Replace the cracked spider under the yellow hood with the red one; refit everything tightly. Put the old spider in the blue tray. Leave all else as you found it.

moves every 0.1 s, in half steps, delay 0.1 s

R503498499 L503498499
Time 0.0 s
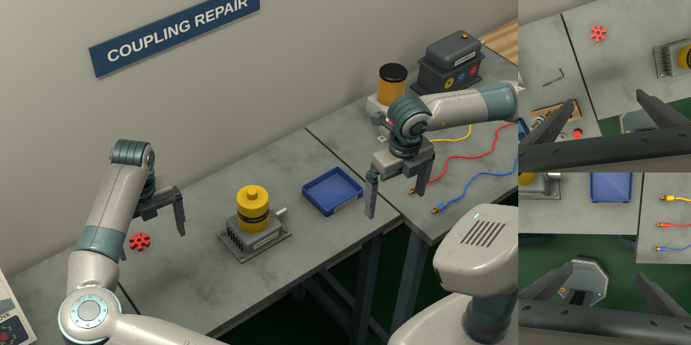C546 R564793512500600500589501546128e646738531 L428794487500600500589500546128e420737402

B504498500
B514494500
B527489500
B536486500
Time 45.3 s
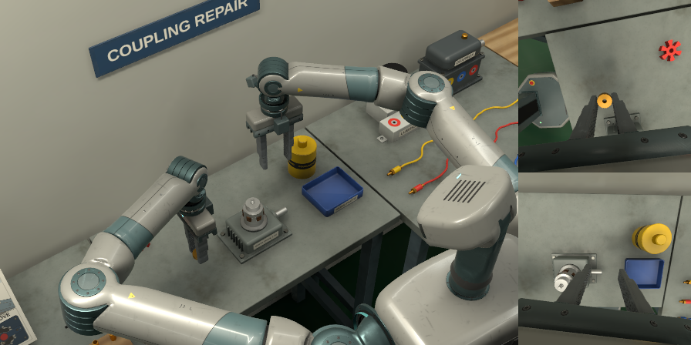C546 R495799552500600500589500546057e581741543 L449817494500600500445500583029e416742418

R440496389 L450578447
R445508399 L469584466
R460532425 L489576484
R474552451 L498560493
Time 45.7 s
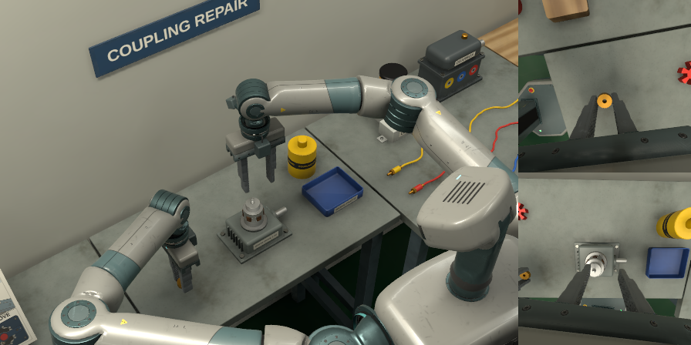C546 R485799533500600500589500546057e571739537 L441832485500600500445500583029e414749406

R489566475 L503540499
R497564489 L504524501
R504544495 L502512501
L503502499
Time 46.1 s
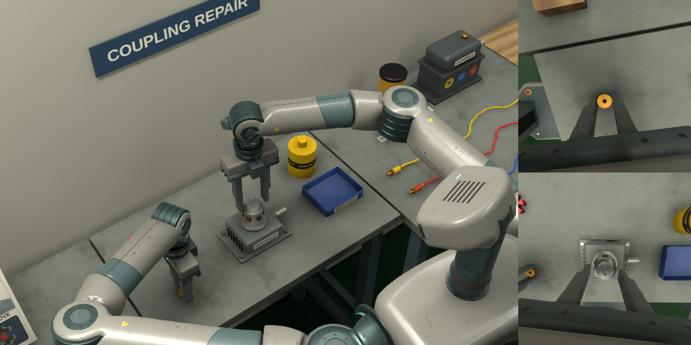C546 R482810529500600500589500546057e567745535 L440839484500600500445500583029e413754406

hold
hold
R502498501500500500460 L503502499500500500517
R502498501500500500460
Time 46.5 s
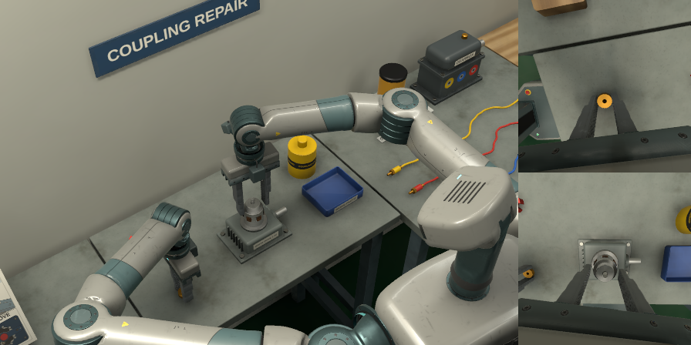C546 R482812528500600500589500546055e567747536 L440839484500600500445500583029e413754406

R503498499500500500461
hold
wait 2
R503478499
R503456499
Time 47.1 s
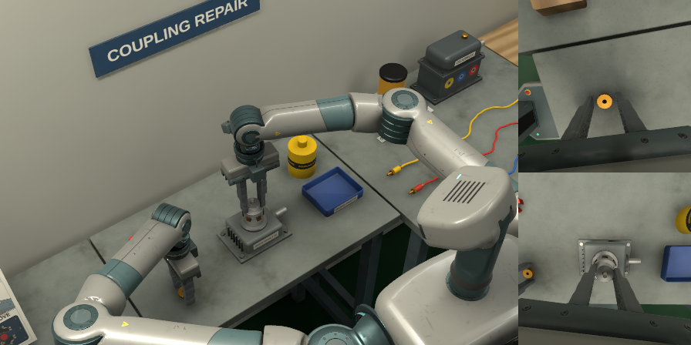C546 R482812529500600500589500546035e567747536 L440840484500600500445500583046e413754406

R503434499
R503426499
R503424499
R506428500 L503494499
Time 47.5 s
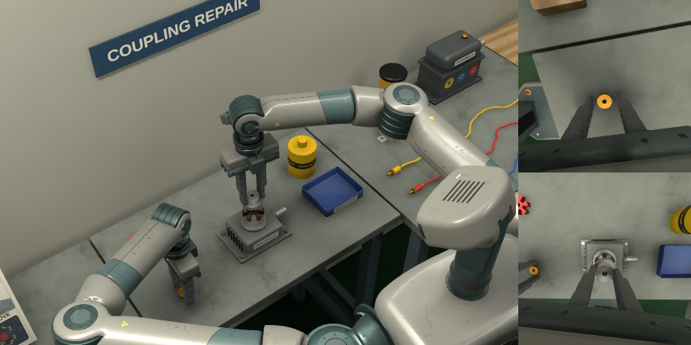C546 R482803529500600500589500546035e567742535 L440840484500600500445500583046e413754406

R528440503 L503472499
R554452508 L506444502500500500530
R589470513 L520418515500504500500e504464518
R613482517 L535406533500508500500e508458539
